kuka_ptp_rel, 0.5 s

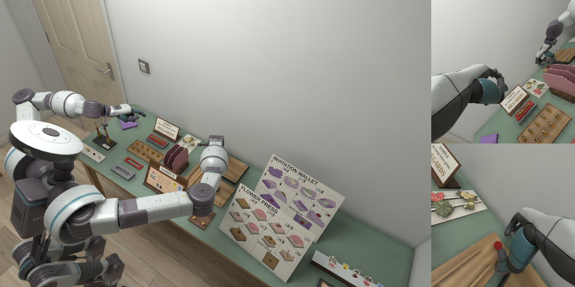R joints 113 34 -96 73 85 -42 3, 929 -121 50, 1 -1 -100, 80 60 0, 24, tips 24 27 133, 25 89 135, 8 54 93. L joints 109 75 -68 144 47 -74 62, 600 235 294, 33 1 -94, -93 15 -33, 0, tips 45 -96 117, 40 -136 150, 8 -50 80. Torso joints 407. Base. Camera -2 -947 1466, 51 45 -73, 69 -72 4

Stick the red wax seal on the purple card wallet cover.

R: PTP_REL {A1 -0.79, A2 -1.16, A3 -1.11, A4 -1.76, A5 0.27, A6 1.37, A7 0.07}
L: PTP_REL {A1 0.22, A2 -0.04, A3 0.16, A4 0.04, A5 0.24, A6 -0.17, A7 -0.05}
SET_torso({t1 -1.5})
